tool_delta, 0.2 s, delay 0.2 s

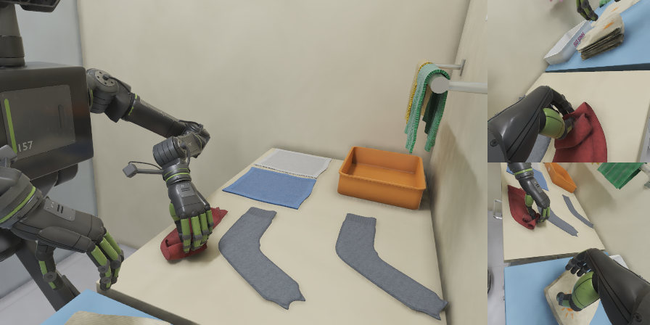R -222 349 430, 1 100 0, 93 -1 37, 48, tips 15 15 124, 21 78 126, 4 78 125, -13 79 121, -27 81 109. L -105 445 675, 10 98 -17, -50 19 84, 3, tips 16 -41 122, 21 -59 125, 4 -60 124, -13 -57 122, -28 -59 109. Base. Camera 1293, 2 34 94, 100 -5 0

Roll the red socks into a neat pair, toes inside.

R500500500500500500501t500500500i500500500m500500500r500500500l500500500 L500502499510500500497t501491497i499508498m500503499r500501500l501501500 B500500500
